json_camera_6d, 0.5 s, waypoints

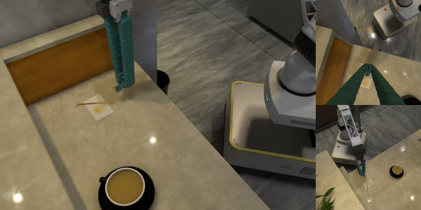R -112 -92 941, 0 62 78, 67 58 -46, 0. Camera 1570, 0 -62 -78
{"arm": {"position": [-0.112, -0.092, 0.941], "rotation": [0.738, -0.526, 0.422, 0.675, 0.577, -0.460], "gripper": 0.000}}

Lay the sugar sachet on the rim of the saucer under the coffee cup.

{"arm": {"position": [-0.103, -0.076, 0.929], "rotation": [0.732, -0.531, 0.426, 0.681, 0.572, -0.457], "gripper": 0.000}}
